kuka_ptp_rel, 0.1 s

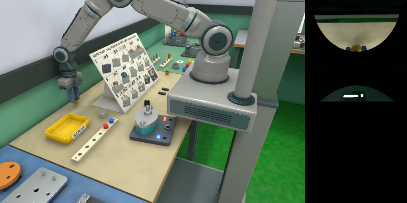R joints -20 60 -2 78 3 42 12, 639 201 45, 0 1 -100, 8 -100 -1, 26. Torso joints 614. Base. Camera -44 831 550, 34 -78 -52, -92 -40 0

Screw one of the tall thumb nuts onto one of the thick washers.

PTP_REL {A1 0.04, A2 -1.75, A3 -0.04, A4 0.51, A5 -0.07, A6 1.24, A7 -0.02}
GRIP(16.8)
